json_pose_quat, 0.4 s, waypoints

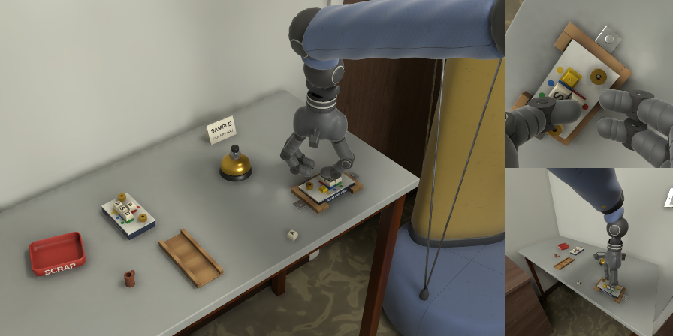R 268 -593 41, 0 2 -100, -39 -92 -1, 15, tips 0 -19 162, 15 19 160, -15 19 160. Camera 1293 -824 919, -77 7 -64, 9 100 0
{"arm": {"position": [0.268, -0.593, 0.041], "rotation": [0.007, -0.980, 0.201, 0.002], "gripper": 0.015, "thumb": [0.000, -0.019, 0.162], "index": [0.015, 0.019, 0.160], "middle": [-0.015, 0.019, 0.160]}}

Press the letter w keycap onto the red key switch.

{"arm": {"position": [0.269, -0.593, 0.047], "rotation": [0.000, -0.977, 0.213, 0.004], "gripper": 0.023, "thumb": [0.000, -0.027, 0.166], "index": [0.015, 0.020, 0.160]}}
